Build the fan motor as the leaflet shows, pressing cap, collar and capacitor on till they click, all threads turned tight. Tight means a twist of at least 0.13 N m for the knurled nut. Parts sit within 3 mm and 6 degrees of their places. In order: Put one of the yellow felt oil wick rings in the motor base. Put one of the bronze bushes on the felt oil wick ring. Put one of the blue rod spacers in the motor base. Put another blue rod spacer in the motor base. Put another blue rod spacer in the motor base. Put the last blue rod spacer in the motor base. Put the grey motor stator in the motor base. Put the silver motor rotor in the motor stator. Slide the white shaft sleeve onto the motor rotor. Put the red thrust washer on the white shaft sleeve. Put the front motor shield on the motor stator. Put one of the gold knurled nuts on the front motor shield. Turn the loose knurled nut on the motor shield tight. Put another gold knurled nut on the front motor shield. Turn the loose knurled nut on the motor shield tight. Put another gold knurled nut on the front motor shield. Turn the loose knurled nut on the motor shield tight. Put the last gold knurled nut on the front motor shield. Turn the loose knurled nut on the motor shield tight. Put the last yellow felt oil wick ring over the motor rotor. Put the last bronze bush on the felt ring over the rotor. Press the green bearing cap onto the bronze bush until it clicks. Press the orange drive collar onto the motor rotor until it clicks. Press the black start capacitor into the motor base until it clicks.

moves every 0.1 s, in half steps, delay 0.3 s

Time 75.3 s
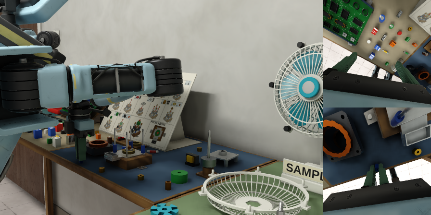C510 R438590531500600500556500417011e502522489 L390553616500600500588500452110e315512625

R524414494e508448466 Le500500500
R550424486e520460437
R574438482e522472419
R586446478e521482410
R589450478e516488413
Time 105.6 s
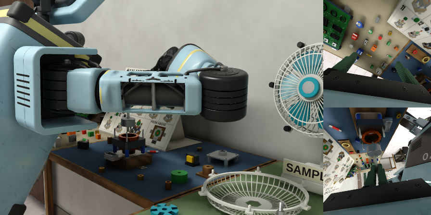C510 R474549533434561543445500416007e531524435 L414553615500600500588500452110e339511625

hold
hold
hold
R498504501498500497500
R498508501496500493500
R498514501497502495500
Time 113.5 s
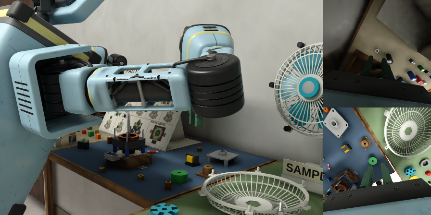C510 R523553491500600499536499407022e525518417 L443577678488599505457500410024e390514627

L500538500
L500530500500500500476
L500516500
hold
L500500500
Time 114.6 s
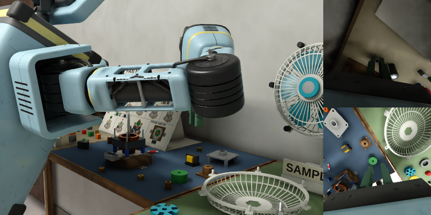C510 R523553491500600499536499407022e525518417 L443590678488599505457500410012e391522627

L500394500
L501394497
L503394489500506500500
L504398479500512500500
L505410472500516500500
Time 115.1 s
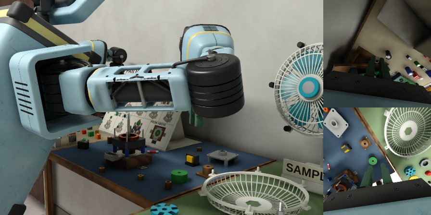C510 R523553491500600499536499407022e525518417 L443565678489599505457500410012e390510626

L507424467500520500500
L512438448500532500500
L518448426498544501500
L521466410498554501500
L524484402500560500500e467476498
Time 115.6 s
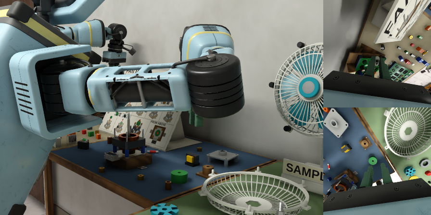C510 R523553491500600499536499407022e525518417 L444540670490599508444501417012e388498623

L524500400500562500500
L525508397498562501500
L527512396498562501500
L527512396497562499500
L525512397497562499500
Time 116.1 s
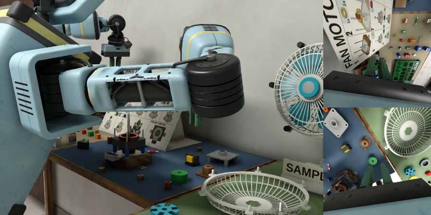C510 R523553491500600499536500407022e525518417 L450535645495599513409500458012e379491623

L525514397498562501500
L527514396500562500500e521492493
L526512394500562500500e526490490
L524510395498562501500e531494490
L524512395497562499500e537498489
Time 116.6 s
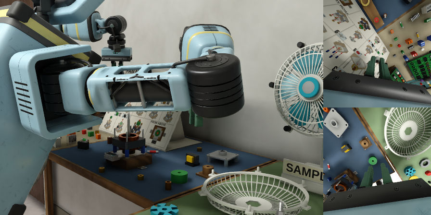C510 R523553491500600499536499407022e525518417 L457538617502599513401500515012e380491622

L526512394497562499500
L525512392500562500500
L525512392500562500500
L524512395500562500500
L524512395498562501500e560500472
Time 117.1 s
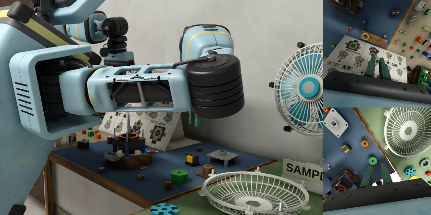C510 R523553491500600499536499407022e525518417 L463541588509599510427500568012e389489619

L523512393498560501500e561498466
L522510392499560498500
L521512394499562498500
L522512396500562500500
L521510402500558500500
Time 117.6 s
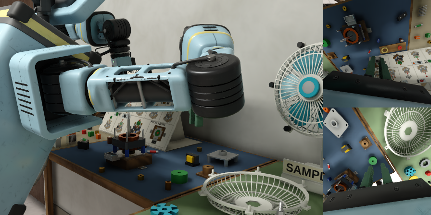C510 R523553491500600499536499407022e525518417 L470544559512599504476499597012e406489611

L515508421498546501500
L511506446497530499500
L506504474499516498500
hold
hold
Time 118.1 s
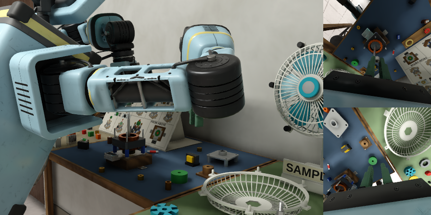C510 R523553491500600499536499407022e525518417 L475547534512599497527500596012e423492599

L500500500
hold
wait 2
L496510505
L492518507500498500500
L494514506
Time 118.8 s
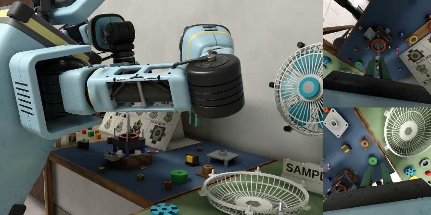C510 R523553491500600499536499407022e525518417 L475547532513599496531500595012e425493598

L498508501
L500510500
L500516500
L500522500
L500526500
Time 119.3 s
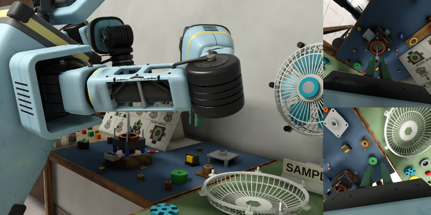C510 R523553491500600499536499407022e525518417 L474550533513599496530500595012e424494599

L500522500
L500516500
L500510500
hold
hold
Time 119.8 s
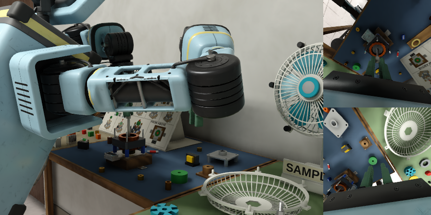C510 R523553491500600499536499407022e525518417 L474556533513599496530500595012e425497599

hold
L500518500e502502499
L500540500e506512499
L500554500
L500556500
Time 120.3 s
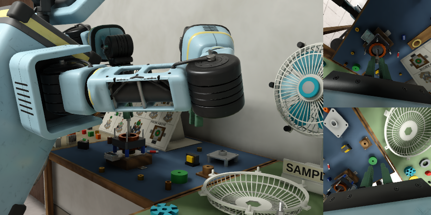C510 R523553491500600499536499407022e525518417 L474557533513599496530500595012e426498599

L500544500
L500526500
L500512500
hold
hold
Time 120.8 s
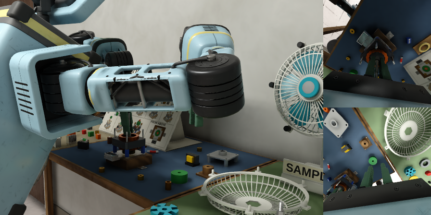C510 R523553491500600499536499407022e525518417 L474570533513599496530500595012e427503600

L500500500500500500510
L500500500500500500508
hold
L500500500500500500497
hold
hold
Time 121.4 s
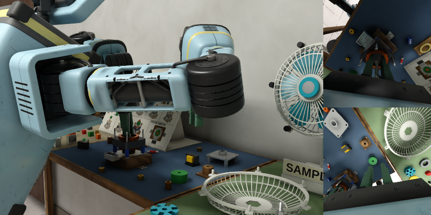C510 R523553491500600499536499407022e525518417 L474571533513599496530500595021e428504600

L500472500
L500440500
L500414500
L500406500500500500503
L499422503501502502500
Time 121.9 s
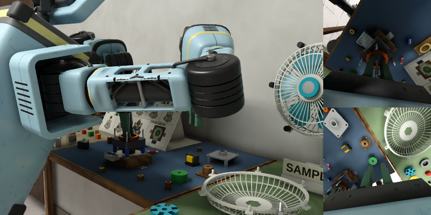C510 R523553491500600499536499407022e525518417 L474569533513599496530500595018e427503600

L499448510501508502512
L492478532501530502500e479498521
L486500558502552503500
L483522580503570505500
L481536590503580505500
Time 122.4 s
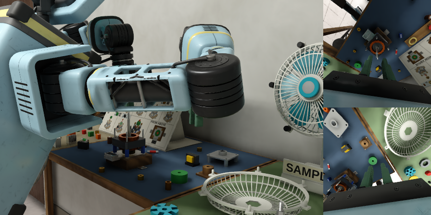C510 R523553491500600499536500407022e525518417 L474548534512599496533500595033e424494599

L481548593505584504500
L480552591506584503500
L480554591505584502500
L481554593505584502500e450540537
L481554593507584501500e449534533
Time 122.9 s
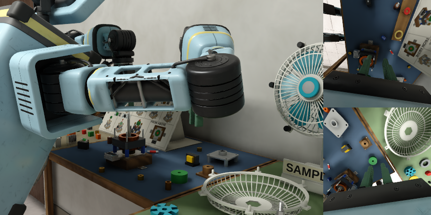C510 R523553491500600499536500407022e525518417 L470554554505600493583500556033e413505613

L481552593507584501500e449534528
Re499494498 L481552593506584499500e452534524
L483550589505580497500e453528522
L483544569504564500500e465526515
R500496500502500499500 L492522548505544497500e477512508
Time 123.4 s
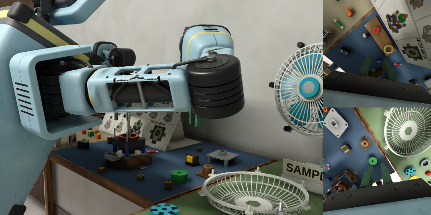C510 R523553491500600499536499407022e525518417 L464569579499600496598500481033e400517623

R500500500 L496512523503524498500e489506504
L498506505e498504501
Le502498499
L500500500
hold
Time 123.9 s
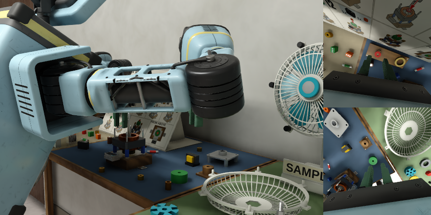C510 R523553491500600500536500407022e525518417 L461578595500600500576500435033e391522627

hold
hold
L501528497
L502554495
L503558496
L502542499
